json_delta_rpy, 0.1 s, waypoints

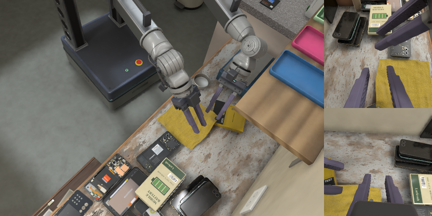R 912 -263 929, 64 6 -76, 10 -100 0, 24. L 906 -190 928, 17 -62 -76, -97 -26 0, 30. Camera 1074 -638 1740, -31 35 -88, 65 76 7

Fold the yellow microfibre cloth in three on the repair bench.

{"right": {"position": {"x": -0.3, "y": 0.0, "z": -37.1}, "rotation": {"roll": 0.3, "pitch": -0.2, "yaw": 0.2}}, "left": {"position": {"x": -0.6, "y": -0.5, "z": -37.2}, "rotation": {"roll": -0.3, "pitch": -0.3, "yaw": -0.1}}}
